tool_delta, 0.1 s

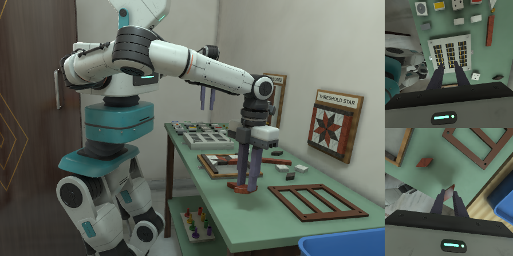R 165 310 648, 1 100 -1, 61 -1 -79, 26. L 83 210 1252, 0 100 0, 97 0 24, 33. Base. Camera 392, 1 25 97, 100 -6 0

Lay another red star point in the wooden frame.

R531451500501500491474 L500500500 B500500500
